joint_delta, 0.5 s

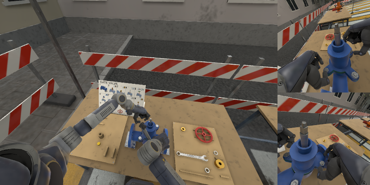R joints 67 0 -119 104 -41 -96 107, 380 -48 925, 28 19 -94, 56 -83 0, 27, tips 18 19 116, 15 78 120, 6 44 74, -10 40 66, -21 40 59. L joints 36 44 -72 72 78 -67 -32, 480 51 924, -29 -18 -94, -51 86 0, 14, tips 17 -26 106, 17 -67 107, 6 -43 74, -10 -40 66, -21 -39 60. Torso joints 701. Base. Camera 114 14 1565, 70 12 -70, 17 -99 0

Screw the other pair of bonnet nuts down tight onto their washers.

R500500500500500500500545t497469507i499527503m500500499r500500500l500500500 L500500500500500500500501t500500500i500500500m500500499r500500500l500500500 B500500500
